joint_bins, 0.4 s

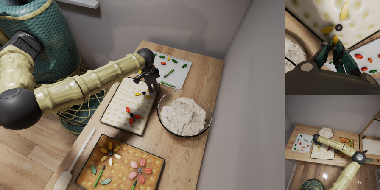R joints 116 44 61 109 -82 -67 38, 747 -164 68, 16 6 -98, -39 92 -1, 16. Torso joints 566. Camera 836 -698 802, -15 54 -83, 98 22 -4

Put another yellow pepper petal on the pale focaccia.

125 127 124 128 124 134 130 32 128
